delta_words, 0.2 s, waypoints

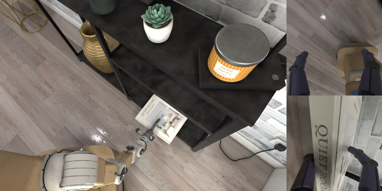R -21 1161 274, 51 45 73, 26 -89 37, 34, tips 0 -9 146, 0 42 146. L -818 592 304, 0 100 -3, 100 0 7, 126, tips 0 75 146, 0 -74 147. Camera 1253, -9 92 38, 100 10 0

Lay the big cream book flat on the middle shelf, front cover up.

R right 0 tipaway 0 close 22t500523485i500456486 L right 0
